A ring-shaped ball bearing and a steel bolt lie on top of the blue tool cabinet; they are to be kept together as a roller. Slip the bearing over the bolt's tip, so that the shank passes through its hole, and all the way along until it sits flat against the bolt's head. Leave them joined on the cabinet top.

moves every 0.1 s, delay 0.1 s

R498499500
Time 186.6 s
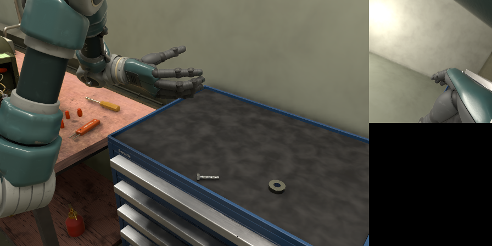C531 R502566419595482527530514405096t515488623i521606624m504606625r487607622l472604602e461517376

Rm500498500
Ri498500500m500481499r500489501l500498501
Ri496500500m500456485r500458494l502476507
Ri495500500m502445462r502437467l506446496
Rm502460457r503450448l507439468
Ri498500500m502483470l505462455
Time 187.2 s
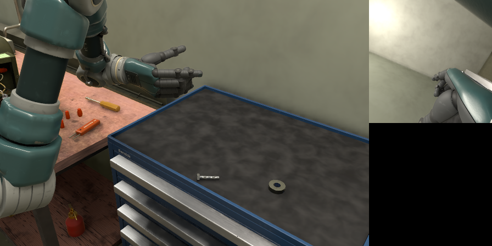C531 R502566419595482527530514406073t515488623i516605624m505547591r489543590l477549597e461517376

Rm501496487l501489465
Rm500499494l500501487
Ri500499500m500500495r500501495l500502494
R498501499t500506501i500494501
R498503499499500501500t500511501i500489501
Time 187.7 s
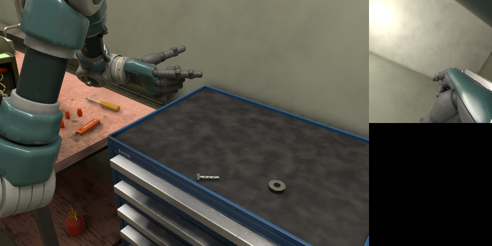C531 R502566419595482527530514406069t515489623i516603624m506544575r490540567l478539561e461517376

R498506498498501504500t500512501i500486501
R498509497498501506500t500513500i500486500
R498513495497502508500t500512500i500487500
R497516494496502510500t500513500i500487500
R497517494496502511500t500513500i500488500
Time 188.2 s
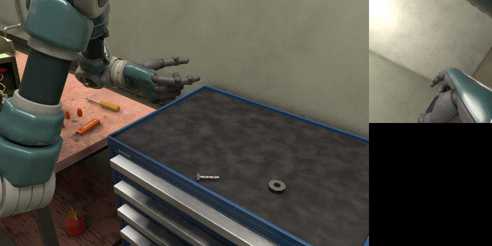C531 R502572417597494525526512404038t515509624i516581625m506544574r490540566l479539560e464518375

R498517494496502511500t500511500i500488500
R498517494496502510500t500509500i500488500
R498517494496502510500t500509500i500496500
R498517494496502511500t500509500i500495500
R499517494496502511500t500503499i500494499r500500499l500500499
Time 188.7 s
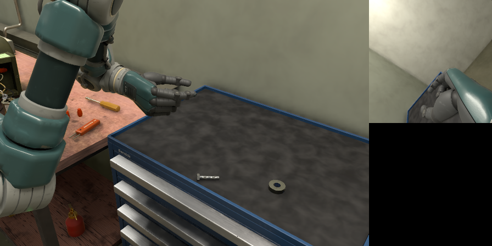C531 R502581414597514522520510403015t515525624i516567625m506544574r490540566l479539560e469520374

R499518495496502511500t501513496i502482495m500500497r500500497l500500498
R499518495496502511500t500501500i499500500m500500501r499500500l500499500
R499517495496502511500t500509498i500495498m500500499r500500499l501500499
R500517495497502511500t499496502i498509503m500500502r500500501l501500501
R500518495497502511500r500500501
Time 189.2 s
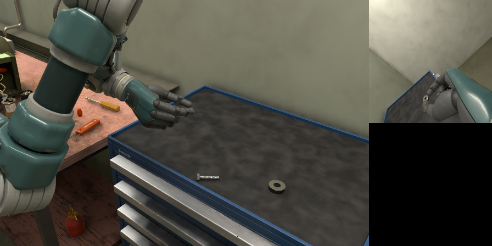C531 R502591411593534517515507401003t515533623i516559624m506544573r490540565l479539559e475523373

R500518495497502511500i499506502m500500501
R500517495497502511500i500502500
R501517496497502511500e511507496
R501518496497501511500e511507496
R501518496497501511500
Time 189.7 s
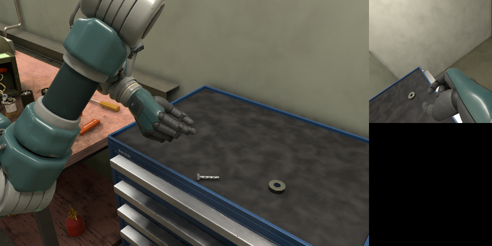C531 R503601409585552512511504401010t515529624i515564625m506544575r490540566l479539560e481527371

R502518495498502512500
R503518496498502512500
R503518497498501511500
R503518497498501511500
R503518497498501511500
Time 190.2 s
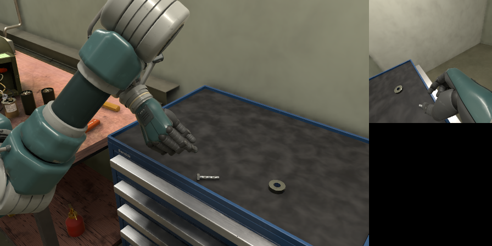C531 R505611407573568507508502400010t515529624i515564625m506544575r490540566l479539560e488532369

R504518497498501511500
R505518498498501511500
R505518498499502511500
R505516499499501510500
R505514499499501509500
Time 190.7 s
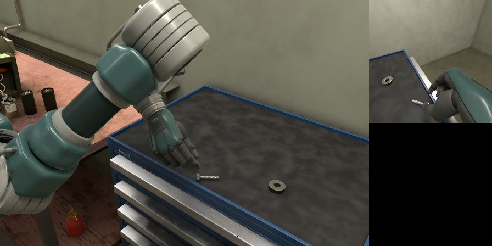C531 R507621406558581503505501400010t515529624i515564625m506544575r490540566l479539560e495539366

R503511499499501507500
R502508499500501505500
R500504500500500503500
hold
hold
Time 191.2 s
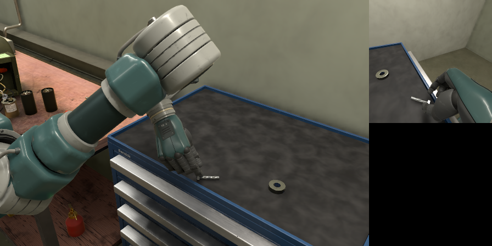C531 R509625405551586502504500400010t515529624i515564625m506544575r490540566l479539560e498542365

hold
hold
hold
R498498500
R497498500
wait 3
R500501500
R501502500
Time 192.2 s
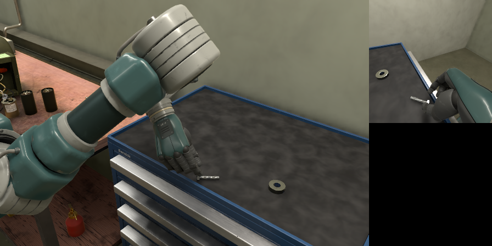C531 R508624405551586502504500400010t515529624i515564625m506544575r490540566l479539560e498541365

R502505500
R502507500
R502510500
R501511501500499500500
R500510500e508512502
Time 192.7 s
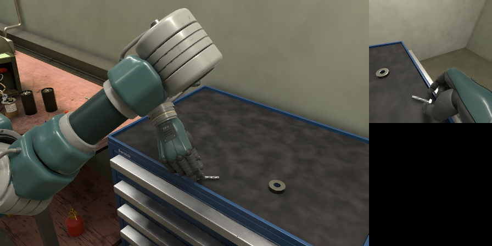C531 R510628406551586502504500400010t515529624i515564625m506544575r490540566l479539560e499544366

R499507500e509513500
R499505499e507510499
R499503500
hold
hold
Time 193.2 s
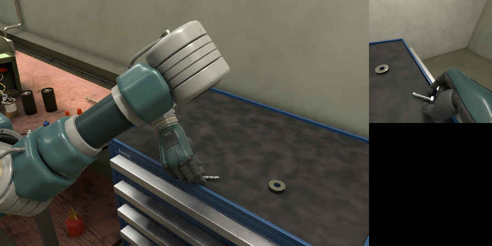C531 R510631406551586503505500400010t516529624i515564625m506544575r490540566l479539560e502547366

Rt499503500i500498500
Rt499505500i500495500
hold
Rt499506500i500495500
Rt499506500i501495500
Rt499506500i501495500
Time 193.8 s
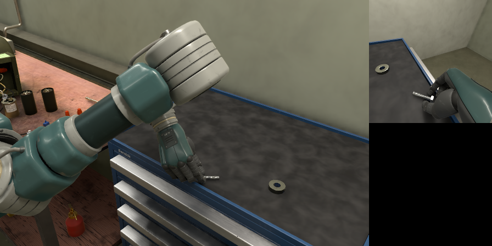C531 R510631406551586503505501400004t516533625i516559626m506544574r490540566l479539560e502547366

Rt499507499i501495500
Ri500497500
Rt499508497i501494497m500500499r500500499l500500499
Rt500514495i502488495m500500497r500500497l500500497
Rt500518493i503484493
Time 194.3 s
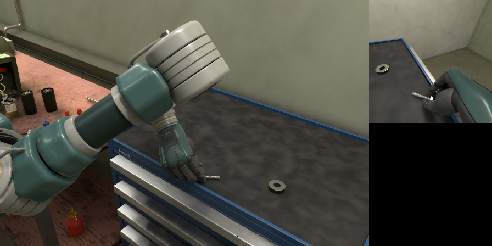C531 R510631406551586503505501400000t517536625i516555626m506544574r490540565l479539559e502547366

Rm500500497r500500497l501500497
Rt500516494m500500497r500500497l501501498
Rm500500497l501501498
Rm500500497r500500497l500500498
hold
R499499500m500500497r500501497l500500498
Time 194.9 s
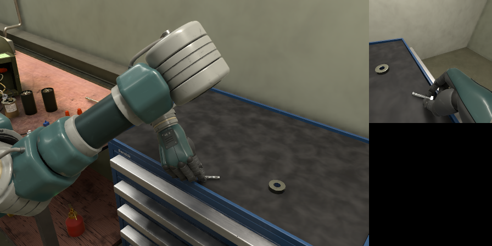C531 R510631406551586503505501400000t517537624i517555625m506544568r490540560l479540554e502547366

R499497500
R499494499499499500500m500500497r500501498l500501498
R500490499499498502500t501511497i501489496m500500497r500501498
R502488499499495504500t502506498i500493497m500501498
R506487498500492507500r500502499l500501499
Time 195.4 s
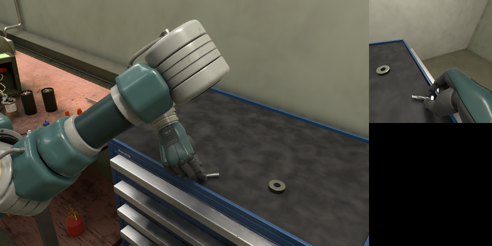C531 R511629406550587503507499400000t515537624i517555625m506544564r490541557l478541552e501546363

R508488497499489509500t503507498i500493498r499501500l500501500
R510490497498486511500i501494498m500500501
R511492498497485512500
R512492498496484513500
R512493498496484512500
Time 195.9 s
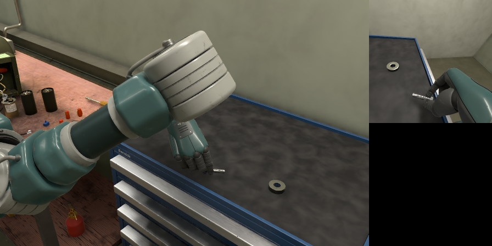C531 R515624405531595509528500404000t516536625i517555625m506545564r489542557l478542552e503548350

R512493499495484512500
R512494499494485512500
R511494499493485511500
R511495499493484511500
R511495499493484510500
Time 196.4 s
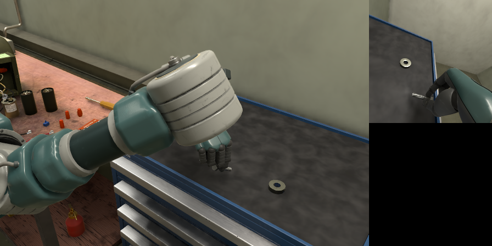C531 R521621404509600504553499415000t516537625i517555625m506545564r489542557l478542552e504551344

R512495499492485510500e500501498
R511496499491485510500e500500502
R510496500491484509500e500500504
R510497500490484508500
R511497500490484508500
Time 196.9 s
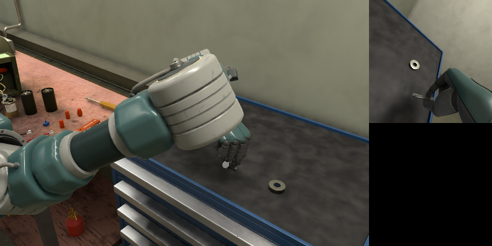C531 R527619403491599490574499433000t516537625i517555625m506545564r489542557l478542552e504551345

R511497500489485508500
R510497500489484507500
R509498500489484506500
R509498500488485506500
R509498501488485505500
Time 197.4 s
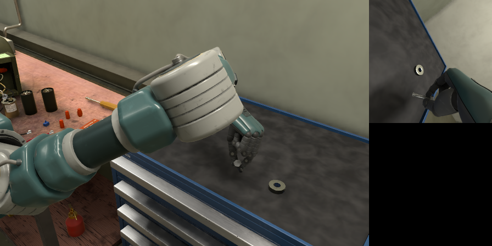C531 R533618402484593467590500456000t516536625i517555625m506545564r489542557l478542552e505551350

R509499501488484504500
R508499500488484503500
R508499500487485503500e504506508
R508500500487485502500e505507508
R508501500487485502500
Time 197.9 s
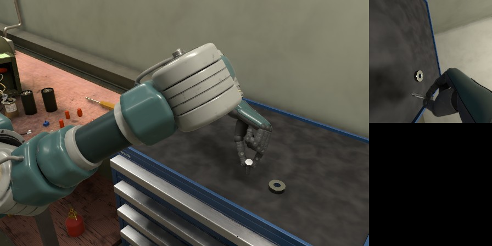C531 R538617402490582444598499481000t517536625i517555625m506545564r489542557l478542552e506552355

R507501500487484501500
R507500500487484500500
R507501500487484499500e503506504
R506501500487485499500e505510501
R505501499489487499500
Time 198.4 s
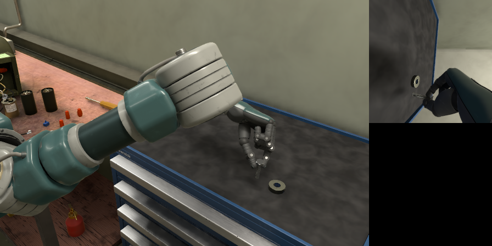C531 R543618401507567426600499509000t517536625i517555625m506545564r489542557l478542552e506554358

R504500499491490499500
R502499499494493499500e502503500
R500500500497496499500
hold
hold
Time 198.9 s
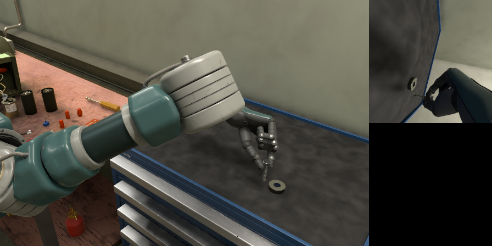C531 R546618401518557420597500522000t517536625i517555625m506545564r489542557l478542552e507554358

R499499500
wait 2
R500499500
R502500500
R505500499e503507498
R508500499e505510497
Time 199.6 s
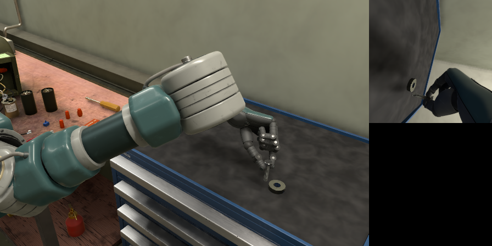C531 R547618401518558420598500522000t517536625i517555625m506545564r489542557l478542552e507555357

R511501499500500499500e505510497
R512501499e505510499
R510502500e504509500
R507502500
R503503500
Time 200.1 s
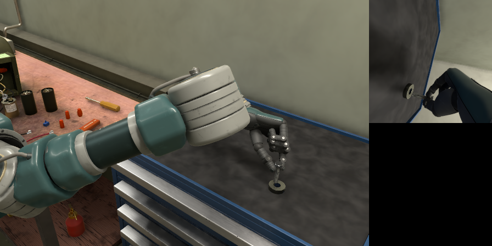C531 R553619401518557420598499522000t517536625i517555625m506545564r489542557l478542552e509559357

R500503499
R499504499
R499505500
R499506500
R498505500e504509500
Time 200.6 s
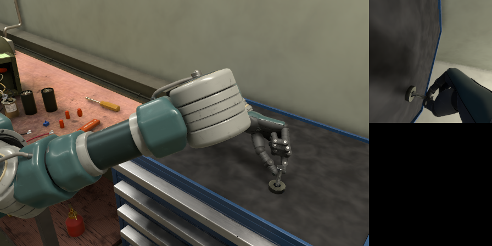C531 R553622401519558420598499522000t517536625i517555625m506545564r489542557l478542552e510560357

R498505500e505512499
R498504499e504511499
R499503500e502506500
R498501500e501503501
Re501502501
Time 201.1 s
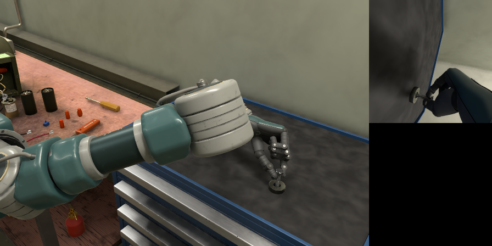C531 R553624401519558420598499522000t516537625i517555625m506545564r489542557l478542552e511564356

hold
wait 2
Rt501504499i500497499
Rt501500500i500499500
Rt500499500i500501500
Rt500498500i500502500
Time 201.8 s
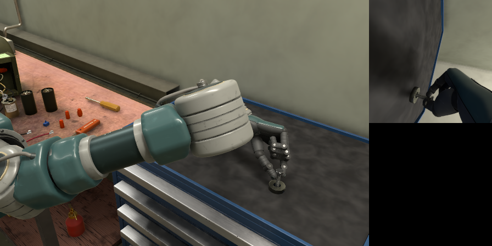C531 R553624401519557420598499522000t516535625i516556626m506545564r489542557l478542552e511564356

Rt500498500i500502500
Rt500497500i500503500
Rt500493500i499508500m500500502r500500502l501498502
Rt499494500i499508500r501497504l500499503
Rm500498505r500498506l501498505
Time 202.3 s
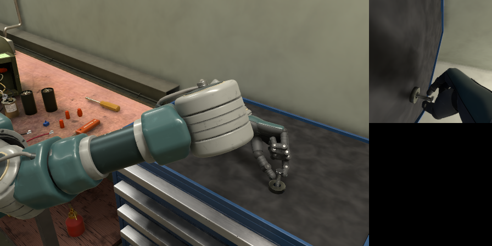C531 R553624401519557420598499522010t516529625i516564625m506545566r490541559l478540553e511564356

Rm500499504r500500504
Rr500499503l500500503
Rm500500502r500500502l500500502
Rt500495500i500504500m500500502r500500502
R498500500499499500500t500490500i500510500m500500502r500500502l501500501
R498502500499497500500t500489500i500511500m500500502r500500502l501500501
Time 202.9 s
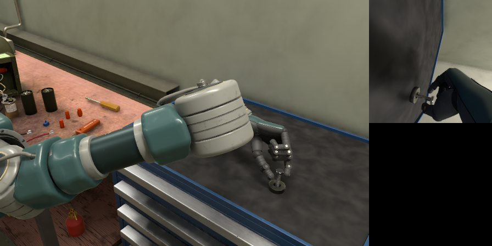C531 R553624401519557420598499522016t515525625i516568625m506543571r490540564l478539558e511564356

R497503501500495500500m500500502
R497504500501494500500m500500502
R497505500500493500500e502506490
R497505499500493500500e503509489
R497505499500493501500e503510489
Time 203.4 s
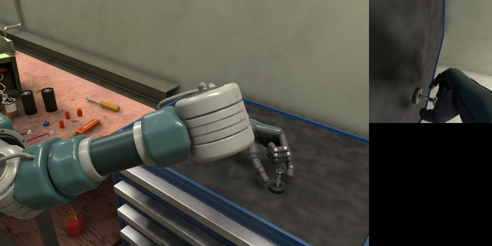C531 R553626401526557422595499532030t515516625i516578625m506543574r490540566l479539559e512566353

R498503499500495500500e503509491
R498502499500497500500e502506494
R498501499500498500500
hold
R499499500
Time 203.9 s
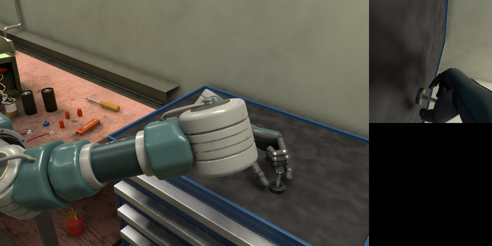C531 R553628401531557424592500538030t515516625i516578625m506543574r490540566l479539559e512568350

hold
hold
R498501500
R498502499
R499504499
R499505498
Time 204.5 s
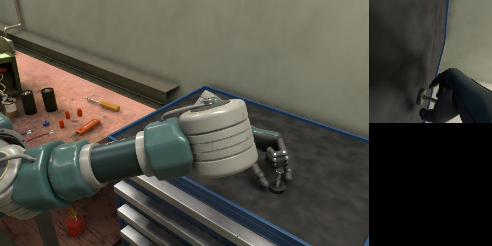C531 R553629400531557424592500538030t515516625i516578625m506543574r490540566l479539559e513568350

R499507498
R499506498
R499505499
hold
R498501500
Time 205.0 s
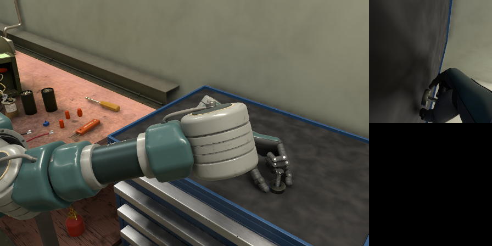C531 R553632400531557424593500538030t515516625i516578625m506543574r490540566l479539559e513570350

hold
Rt500507500i500495500
hold
R499499500i500495500
Rt500505500i500495500
Rt500505500i500495500
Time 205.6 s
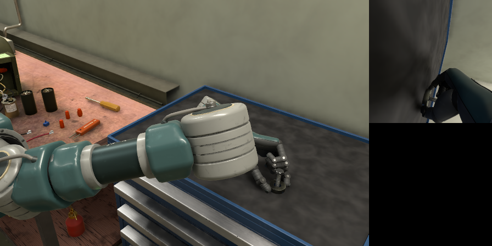C531 R553632400531557424593500538020t515523625i515572626m506543574r490540566l479539559e513570350

Rt500502499i500498499
Rt501509498i501492498m500500499r500500499l500500499
Rt502516496i502484496m500500497r500500497l500500497
Rt502517495i502483496
Rm500500497r500500497
Rt501517496m500500497r500500497l501501498
Rm500500497l501501498
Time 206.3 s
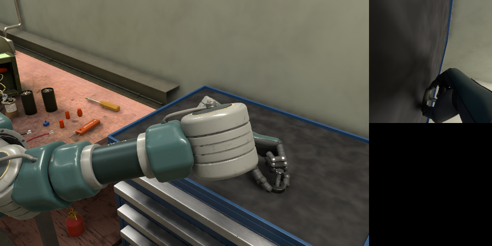C531 R553632400531557424593500538018t515525624i516571625m507543570r490540562l479540556e513570350

Ri502483496m500500497r500500497l501501498
Ri502482496m500500497l500500498
Rt501518495m500500497r500501497l500500498
Ri502482495m500500497l500500498
R498498500t502519495i502481495m500501498r500501498l500501498
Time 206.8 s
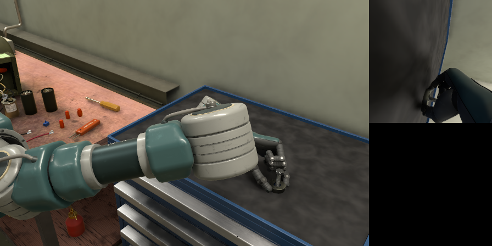C531 R553632400531557424593500538018t515524624i516571625m507543565r490541558l479541553e513570350

R498495500m500501498r500501499
R499491500t502520495m500501499r500501499
R499489500
R499486500
R498484500r499501499
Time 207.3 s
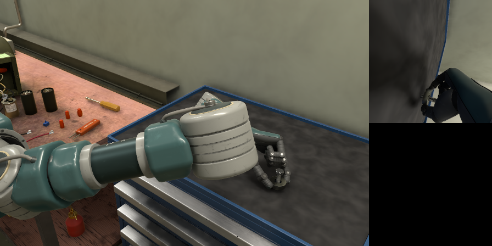C531 R553628400531557424592500538018t515524624i516571625m507545563r490542557l478541551e512568349

R498483500
R498484500
R499486500
R499488500
R499492500
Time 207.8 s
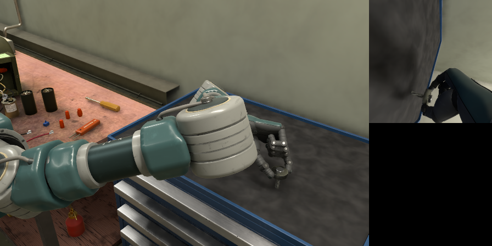C531 R553621400531557424592500538018t515524624i516571625m507545563r490542556l478542551e512566348

R498494500
hold
R498498500
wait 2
R497499500501502500500
R496499501502504501500
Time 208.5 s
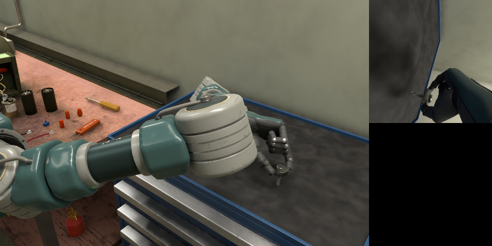C531 R553619400531557424593500538018t515524624i516571625m507545563r490542556l478542551e511565348

R493499501504507501500
R491498502506510501500
R488498503508514502500
R487498503509516502500
R486498503510516502500
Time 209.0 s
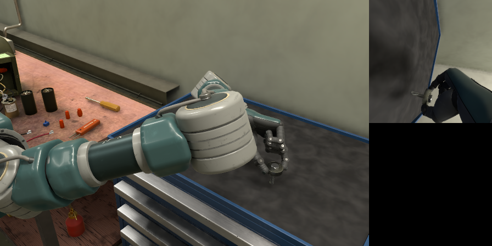C531 R549619401516565426598500521018t515524624i516571625m507545563r490542556l478542551e512566351

R486498502510517501500
R486498502510517500500
R486498502510517500500
R485498502510517499500e499497502
R485498501510517499500e497493502
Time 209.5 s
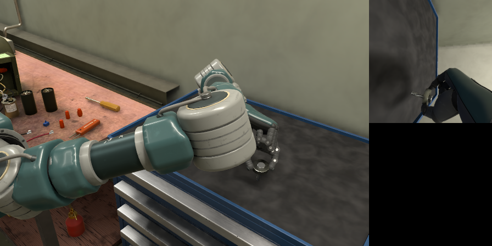C531 R542620403495578437600500492018t515524624i516571625m507545563r490542556l478542551e512566352

R486498502510517498500e497492501
R486498502510517498500e497493500
R486498501510517497500e497492499
R485499501509516496500e498495498
R485499501509516496500e498495498
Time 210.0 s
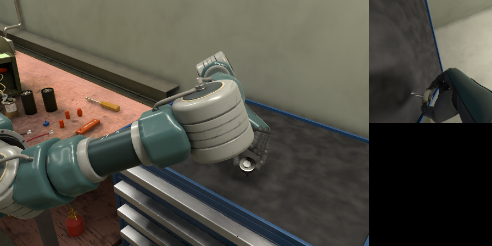C531 R535619404483588456593500463018t515524624i516571625m507545563r490542556l478542551e510562352

R485500501509517495500e499498497
R486500501509517495500e499497497
R486500501508517494500e499498497
R486500502508517494500e499498497
R485500502508517493500e500500497
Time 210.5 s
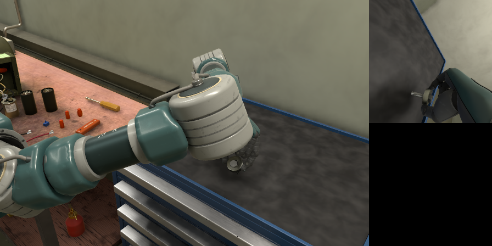C531 R528620405481595475578499438018t515524624i516571625m507545563r490542556l478542551e510560351

R485500502508517493500e500500497
R485501501507516493500
R486502501506516492500
R486502501505517492500
R486503502505517491500
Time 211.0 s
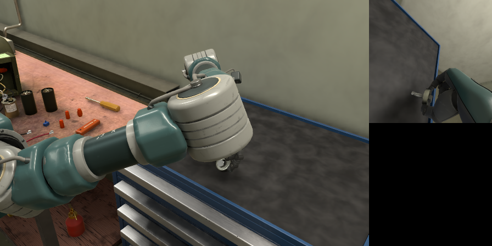C531 R522621407489599492557499418018t515524624i516571625m507545563r490542556l478542551e509560350

R486503502505517491500
R486503502505517491500
R486503502504517491500
R487504502503517490500
R488504503503516490500e498496509
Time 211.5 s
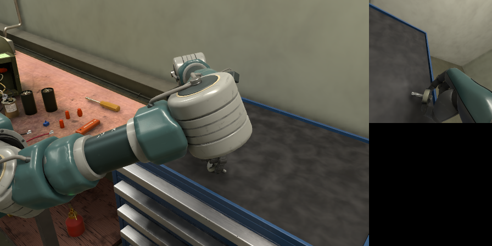C531 R516623408504600501531499405018t515524624i516571625m507545563r490542556l478542551e509560353

R490505502502515490500e498496510
R491504502502514490500e499497509
R492505501501511491500e500499508
R494506501501508492500e499498507
R495507500501504493500e500501505
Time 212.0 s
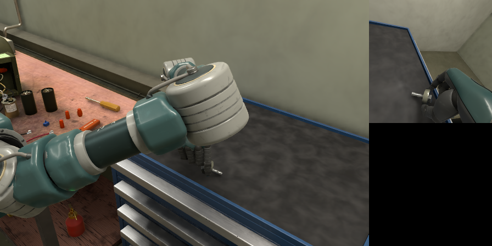C531 R512626409521598501508500400018t515524624i516571625m507545563r490542556l478542551e509558358

R497505500501501494500e500501504
R497503500501500495500
R498502500500500497500
R498501500500500498500
hold
